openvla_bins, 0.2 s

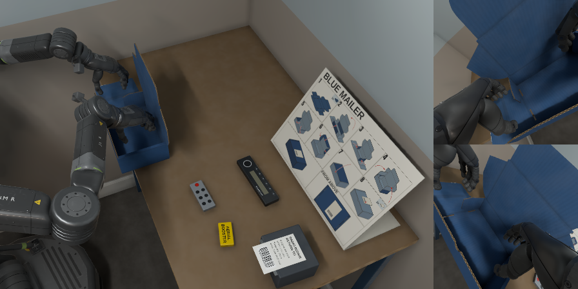R -249 -38 1281, 4 59 81, 66 -62 43, 60, tips 15 9 125, 21 84 126, 4 85 125, -13 85 122, -28 88 109. L -348 -187 1404, 0 67 74, -92 30 -26, 62, tips 15 -8 124, 21 -85 125, 4 -85 125, -13 -86 122, -28 -88 110. Base. Camera 1941, 0 -62 -78

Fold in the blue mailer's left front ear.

126 130 135 123 110 105 170 128 127 128 128 129 128 128 129 128 128 129 128 128 129 128 128 128 128 128 129 128 165 128 128 128 128 128 128 128 128 128 128 128 128 128 128 128 128 128 128
